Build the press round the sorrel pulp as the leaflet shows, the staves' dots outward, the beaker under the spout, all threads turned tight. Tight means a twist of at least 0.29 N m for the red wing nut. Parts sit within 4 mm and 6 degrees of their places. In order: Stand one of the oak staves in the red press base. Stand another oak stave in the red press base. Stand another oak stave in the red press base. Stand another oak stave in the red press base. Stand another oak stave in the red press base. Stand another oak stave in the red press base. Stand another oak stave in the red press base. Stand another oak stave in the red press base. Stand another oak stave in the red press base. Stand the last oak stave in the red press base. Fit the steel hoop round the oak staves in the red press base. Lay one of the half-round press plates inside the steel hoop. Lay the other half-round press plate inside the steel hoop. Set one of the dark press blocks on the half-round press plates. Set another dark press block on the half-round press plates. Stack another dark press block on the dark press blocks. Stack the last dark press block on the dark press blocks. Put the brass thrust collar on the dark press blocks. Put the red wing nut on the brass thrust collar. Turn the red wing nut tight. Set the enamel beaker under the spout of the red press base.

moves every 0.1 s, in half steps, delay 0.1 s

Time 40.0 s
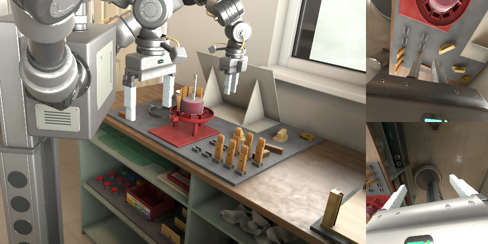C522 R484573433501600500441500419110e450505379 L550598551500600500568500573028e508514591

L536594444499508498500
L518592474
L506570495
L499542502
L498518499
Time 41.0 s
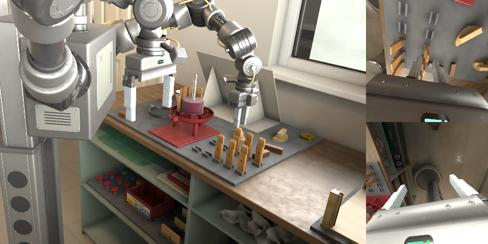C522 R484573433501600500441500419110e450505379 L557620541501600500572500569028e516527584

L499524502501502502500
L498548501
L499540502
L501516502500500500472
hold
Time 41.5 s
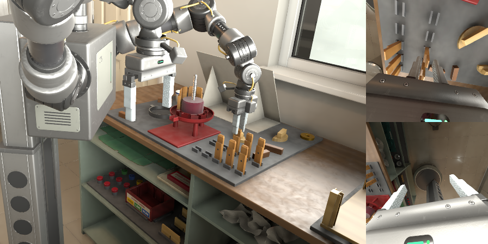C522 R485573433500600500441500419110e450505379 L557627541499600500573500569028e518532584

hold
hold
hold
hold
L500496500
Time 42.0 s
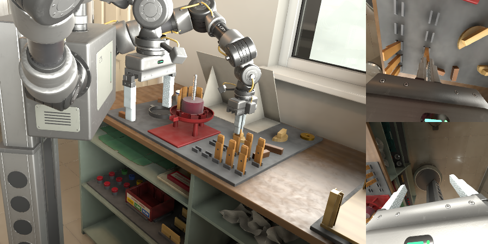C522 R484573433501600500441500419110e450505379 L556627541499600500573500569005e518532584

L498472501
L494444505e482456505
L478418516500504500500
L459404532500508500500
L437408550500512500500
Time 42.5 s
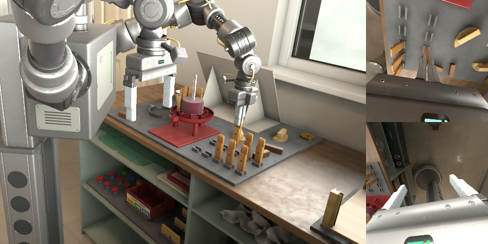C522 R485573433500600500441500419110e450505379 L555617542500600500573500568005e515524586

L420424564500514500500
L412432570499514502500e438440588
L412434572501514502500
L412434570501516502500
L412436570501516502500
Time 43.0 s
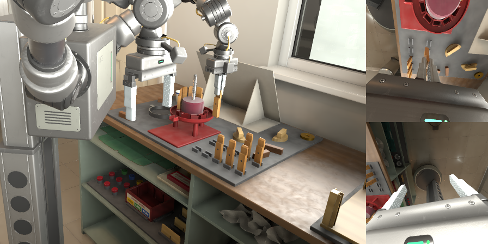C522 R484573433500600500441500419110e450505379 L535596558501600500581500559005e499507607

L410436571501516502500
L412442570499516502500e410472577
L415470568499514502500
L421506562501512502500
L451558539501508502500
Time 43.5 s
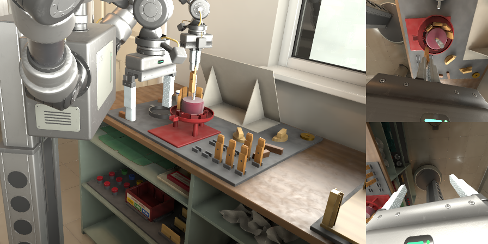C522 R484573433501600500441500419110e450505379 L509582578501600500589500546005e474501633

L483596516
L498596501e544542505
L501570498e532528499
L498538499
L498516501
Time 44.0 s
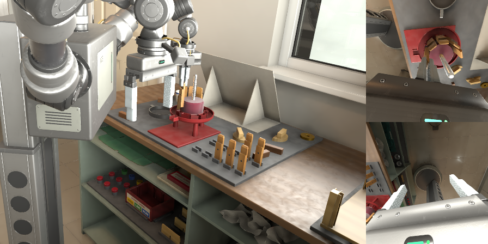C522 R485573433500600500441500419110e450505379 L505602582499600500590501543005e483511636

hold
L500502500
hold
hold
hold
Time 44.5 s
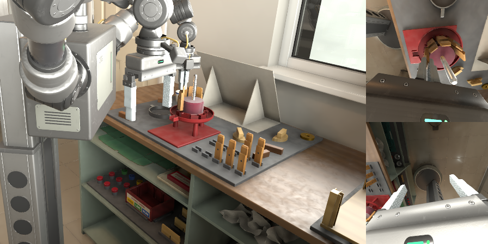C522 R485573433500600500441500419110e450505379 L505603582499600500590500544005e483511636

hold
hold
L500506500
L498510499
L498510499
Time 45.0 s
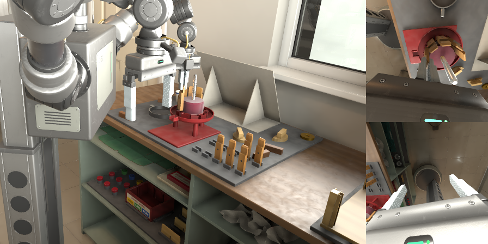C522 R484573433501600500441500419110e450505379 L505603582500600500590500544005e483511636

L500510500
L500512500499500498500
L498512499
L500510500
L500510500
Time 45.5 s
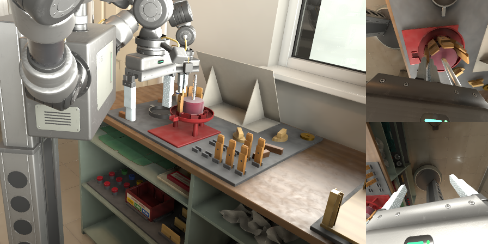C522 R484573433501600500441500419110e450505379 L504607582501600500590500544005e485513636

L500512500
L500512500
L500510500
hold
hold
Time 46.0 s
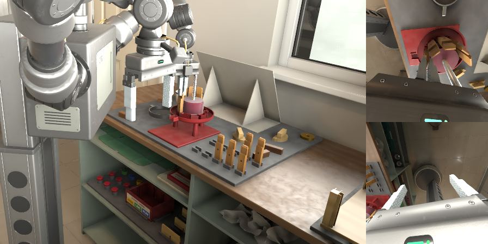C522 R484573433501600500441500419110e450505379 L504609582500600500590500543005e486515636

hold
L502500501500500500500
hold
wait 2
L500500500500500500510
hold
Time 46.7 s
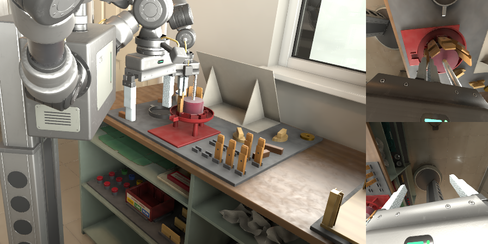C522 R484573433501600500441500419110e450505379 L504609582500600500590500544005e486515636

hold
hold
hold
L500482500
L501454498
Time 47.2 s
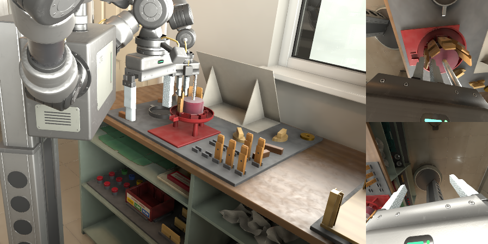C522 R484573433501600500441500419110e450505379 L504609582500600500590500543015e486515636

L514442475501496498500
L532448441501492498513
L549478412500488500500e545472413
L562514398499484502500e568492397
L565538394499484502500
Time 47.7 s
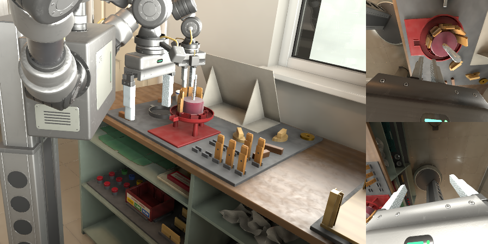C522 R484572433501600500441500419110e450505379 L511598571501600500588499548026e488507625

L565546396500484500500
L563546396498482499500
L563544394499482498500e556536391
L563544396499484498500e545538390
L560544397498484499500e539542393
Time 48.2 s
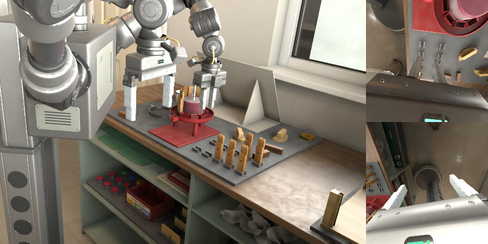C522 R484573433501600500441500419110e450505379 L530610540500600501578500563028e509516590

L549542419498488499500
L532540449499492498500
L518532476
L506520493
L502510501
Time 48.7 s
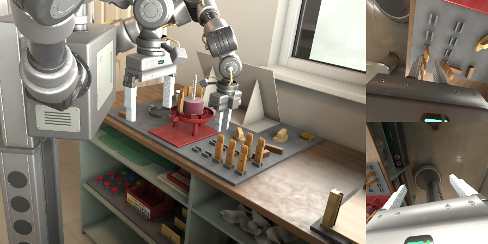C522 R484573433501600500441500419110e450505379 L539619524500600500573500569028e514523576

hold
hold
L500504500
L499524502500498500500
L501544502
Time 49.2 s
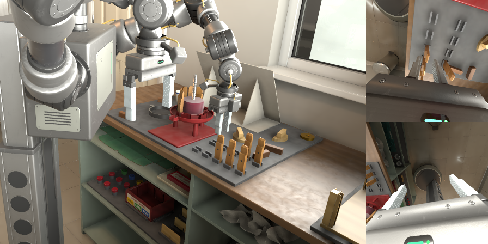C522 R484573433501600500441500419110e450505379 L539621524501600500573500569028e515524576

L501538502
L502516501500500500472
hold
hold
hold
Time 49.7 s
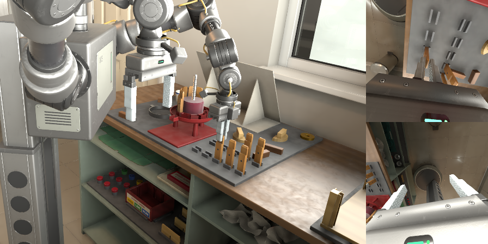C522 R484573433501600500441500419110e450505379 L539627524500600500572500569006e517529576

hold
hold
L499496502
L498470501
L499440504500506500500e480454504
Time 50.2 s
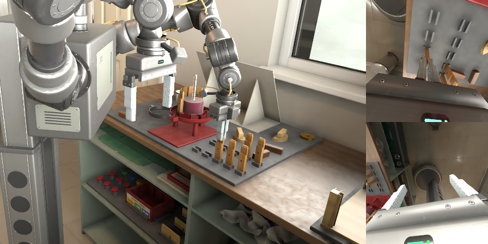C522 R484573433500600500441500419110e450505379 L539627524500600500572500569005e517529576

L497412518500528500500
L493400536502554501500
L491414552502574501500
L490440562500584500500e459444546
L489462564499588502500e463454547
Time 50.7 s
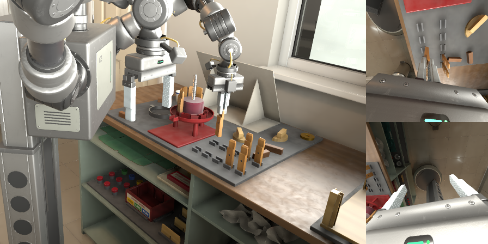C522 R484573433501600500441500419110e450505379 L537604535501600500597499524005e506510585

L490470562499590502500e466462544
L490474560500590500500
L490474562501590498500e476484553
L489474564502592501500e475488555
L489476564502590501500e479494554
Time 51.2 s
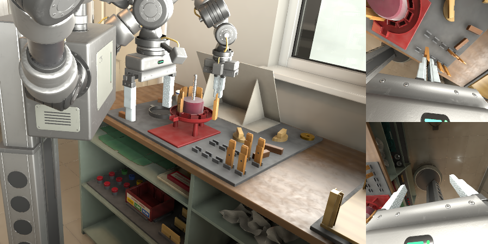C522 R484573433501600500441500419110e450505379 L535597549500600500587500451005e499504596

L490476562500590500500e476492553
L490476560500590500500e477498556
L490474562500592500500e474498553
L490474562500590500500e476502553
L491474564502592501500e471500548
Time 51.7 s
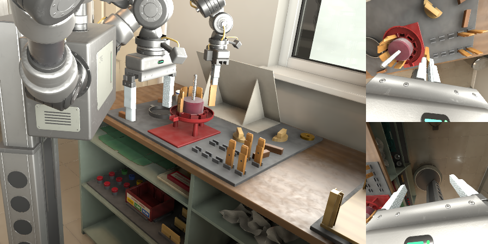C522 R484573433500600500441500419110e450505379 L532590566500600500521500402005e493502611

L490474562502592501500e465492540
L490474562500590500500e463492539
L490476560500590500500e468500545
L490486562500590500500
L490500560500588500500
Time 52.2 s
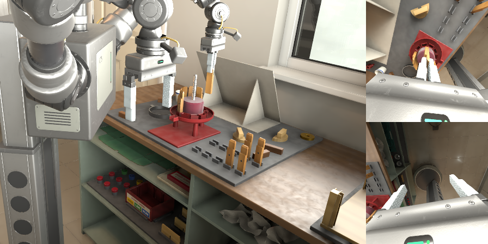C522 R484573433501600500441500419110e450505379 L529584583500600500441500419005e484502624

L492542548502572501500
L494580534502552501500
L499588518500528500500e529560536
L500572506
L500544500
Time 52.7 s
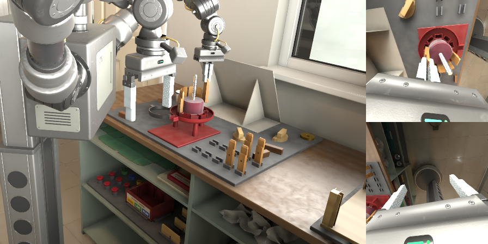C522 R484573433500600500441500419110e450506379 L528599593499600500410500457005e484510633

L499520498
hold
hold
hold
hold
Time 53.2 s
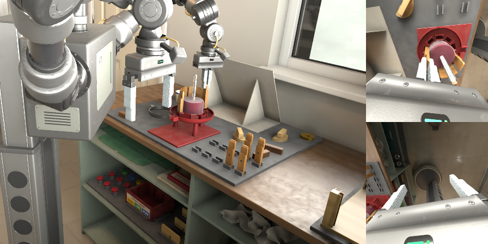C522 R484573433501600500441500419110e450505379 L528603592500600500410500456005e486514635

L499502502
L499506502
L500510500
L500512500
L499512502
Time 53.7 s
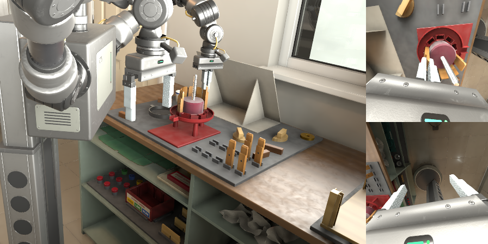C522 R484573433501600500441500419110e450506379 L528605593500600500410500456005e487515635

L499512502
L500512500500500500500
L500512500
L500512500e508516507
L500512500e510520509
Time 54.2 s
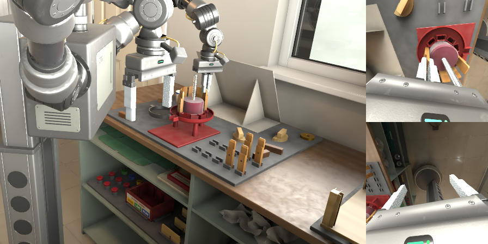C522 R484573433501600500441500419110e450505379 L528608593500600500410500456005e489518636

L500510500e508518507
L500508500
hold
hold
hold
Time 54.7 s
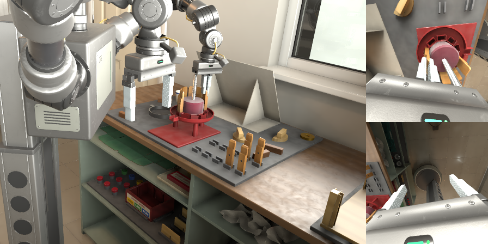C522 R484573433501600500441500419110e450505379 L528609593500600501410501456005e490520637

L502502501500500500500
hold
hold
hold
L500500500
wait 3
L500500500500500500510
hold
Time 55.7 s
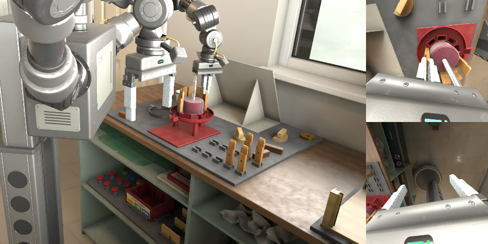C522 R484573433501600500441500419110e450505379 L528609593500600501410501456005e489520637

hold
hold
L500498500
L501476498
L504448495
L521440466500494500500
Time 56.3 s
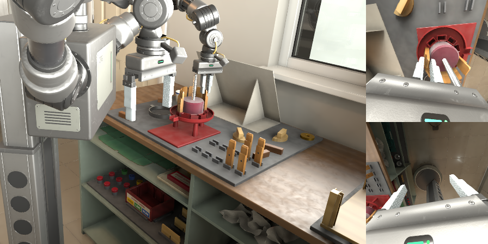C522 R484573433500600500441500419110e450505379 L528607593500600501410500456015e489519637

L542452431500488500513
L558488405500486500500
L566524392500486500500
L567542389500484500500e573520390
L567546389500484500500e567528387
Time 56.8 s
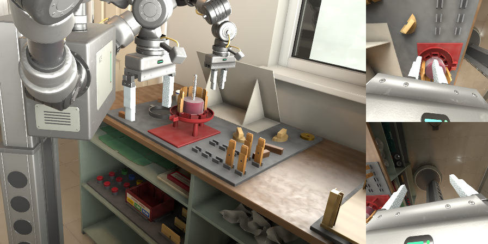C522 R484573433501600500441500419110e450505379 L539600574500600501415500448028e499515619

L567544389498484499500e560534384
L566542390499484498500
L566544390499484498500
L565544396499484498500
L551542421501488498500
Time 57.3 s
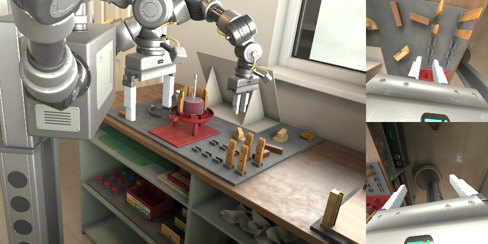C522 R484573433501600500441500419110e450505379 L557612545499600500424500436028e515524587

L533540447501492498500
L516530474
L506518493
L503506503
hold
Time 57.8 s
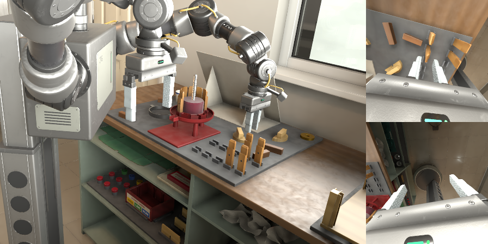C522 R484573433501600500441500419110e450505379 L565620532500600500428500431028e518534570

hold
hold
L500526500
L498546501498500501500
L498540501
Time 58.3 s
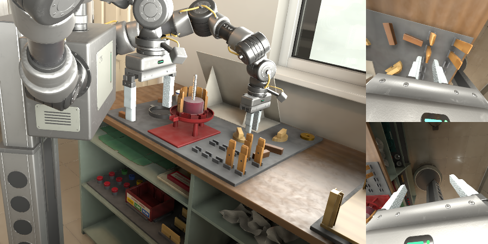C522 R484573433501600500441500419110e450505379 L565624532500600500428500431028e519537571

L502516501500500500472
hold
hold
hold
L499494502
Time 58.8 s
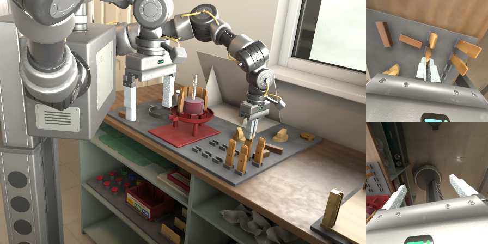C522 R484573433501600500441500419110e450505379 L565628532500600500428500431006e520538571

L499472502
L499444504
L486414512501498498500
L468398524500494500500
L445408544499490502500
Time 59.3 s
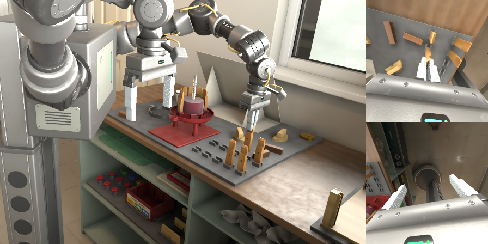C522 R485573433500600500441500419110e450505379 L563614533501600500429500430005e516527576

L423426560499488502500
L412440570499486502500e454434603
L407448574499486502500e445436600
L405452574501484502500e443452600
L403454573501484502500e443466598
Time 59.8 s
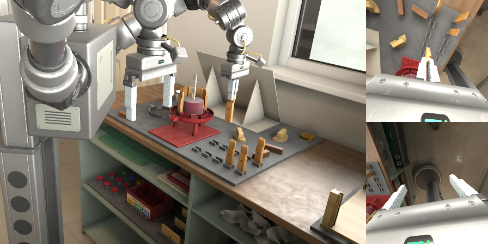C522 R484573433500600500441500419110e450505379 L542596550501600499437500422005e503511602

L404454576501484502500e433464592
L406456576499484502500e418456584
L404466576499484502500e418468584
L405484572501486502500e429490585
L433536551501490502500e473522561
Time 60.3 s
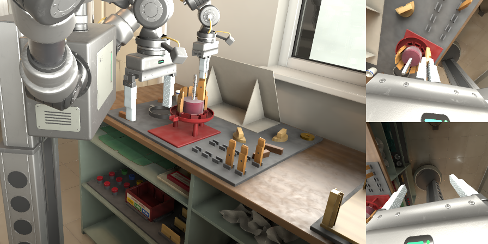C522 R484573433500600500441500419110e450505379 L517585570501600499450500414005e483503626

L465582527501494504500e517544534
L488590511e536546513
L499570502e530536505
L500538500
L496516499
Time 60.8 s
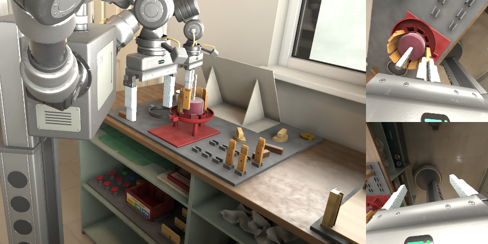C522 R485573433500600500441500419110e450505379 L510601575499600500453500412005e488512630

hold
hold
hold
hold
hold
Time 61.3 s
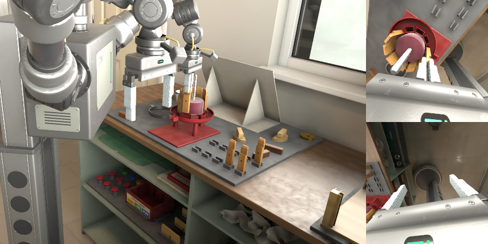C522 R485573433500600500441500419110e450505379 L510603575500600500453500412005e489513630

L498502501
L500508500
L502512501
L502512501498500499500
L502510501
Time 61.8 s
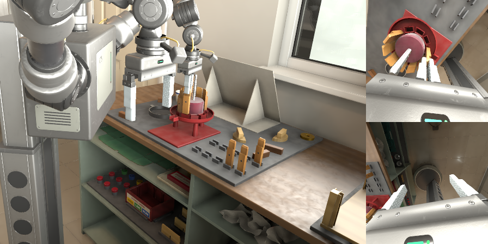C522 R484573433501600500441500419110e450505379 L510605575500600500453500412005e490514630

L499510502
L500512500
R500500500 L500512500
L500512500
L500512500
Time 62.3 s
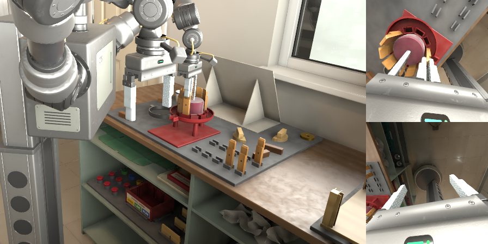C522 R484573433501600500441500419110e450505379 L510608575500600499453499412005e492516631

L500510500
hold
hold
hold
L502500501
hold
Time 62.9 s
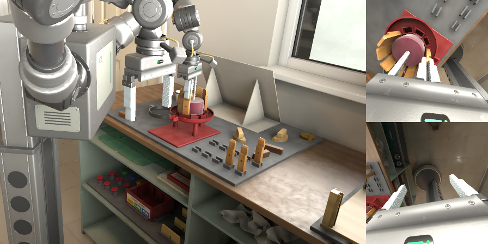C522 R484573433501600500441500419110e450505379 L510609575500600499453499412005e492517631

hold
L500500500
L500500500501500498510
hold
L500500500500500500500
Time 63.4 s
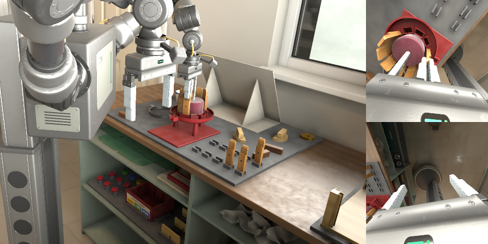C522 R484573433501600500441500419110e450505379 L510609575500600499453499412005e492517631

hold
L500496500
L500474500
L501446498
L510422480498502499500
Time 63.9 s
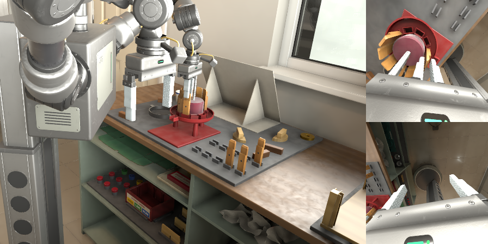C522 R484573433500600500441500419110e450505379 L510605575500600499453499412015e490514631

L523420457500506500513
L542460429502512501500e524466426
L559508407502514501500e557488402
L566538399500514500500e569512395
L566548399500514500500
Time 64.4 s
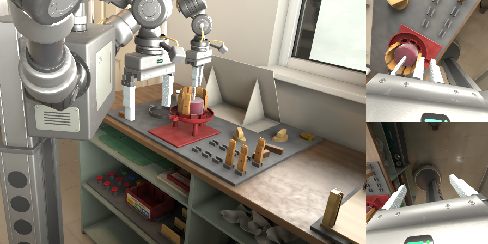C522 R484572433501600500441500419110e450505379 L518594562500600499447499415015e494507617

L563550402501514498500
L561548401499516498500
L562548399499516498500
L561548401501514498500
L560548403501514498500
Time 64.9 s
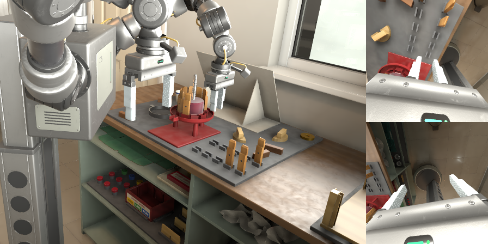C522 R484573433501600500441500419110e450505379 L537608532500600500434500425028e511518582

L556546412499514498500
L540544437499510498500
L523538465
L510528486498502499500
L502516499
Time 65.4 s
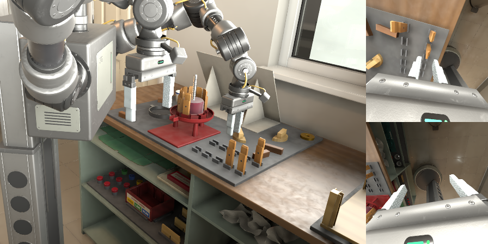C522 R484573433501600500441500419110e450505379 L548619515500600500428500430028e515528565

Le499496498
L500502500501500498500
hold
hold
L500526500
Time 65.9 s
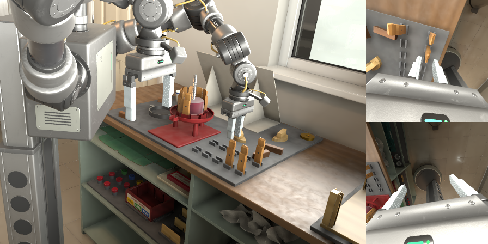C522 R484573433501600500441500419110e450505379 L548620515501600500428500431028e515528565

L500548500499500502500
L500540500
L500516500500502500472
hold
hold
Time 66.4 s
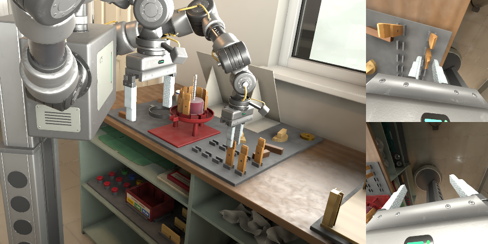C522 R485573433500600500441500419110e450505379 L548628515500600500427500431026e517532564

hold
hold
hold
L502496501
L499474502500498500500
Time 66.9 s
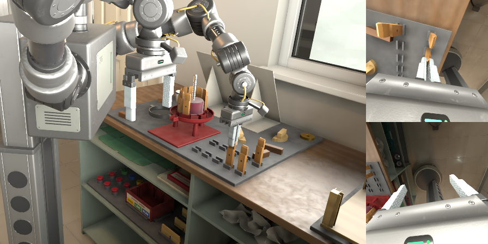C522 R484573433500600500441500419110e450505379 L548627515500600500427500431005e517532564

L498446508500492500500
L491426531500472500500
L485424558502448501500
L480442582502430501500e487462584
L477466591499420502500e490478595
